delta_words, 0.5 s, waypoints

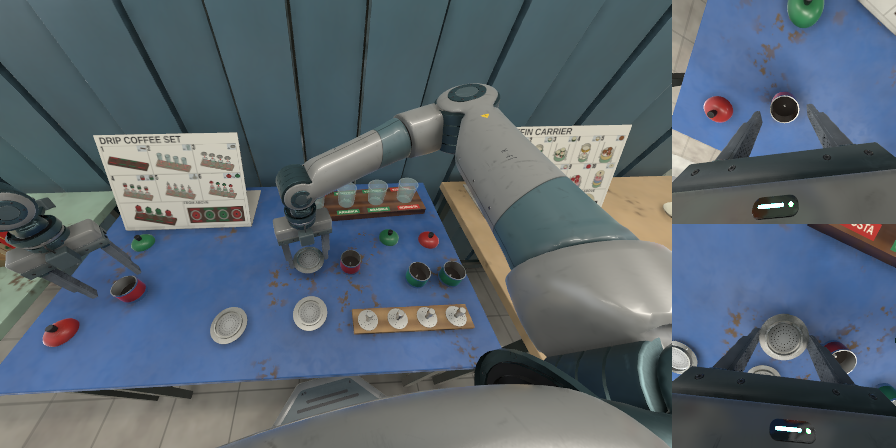R -76 542 343, 0 100 0, 95 0 31, 86. L -552 515 261, 0 100 0, 73 0 68, 82. Base. Head -13 49. Camera 595, 0 75 66, 100 0 0

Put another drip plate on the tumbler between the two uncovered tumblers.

R right 127 up 71 away 154 tipaway 0 close 7 L right 0 B500500500
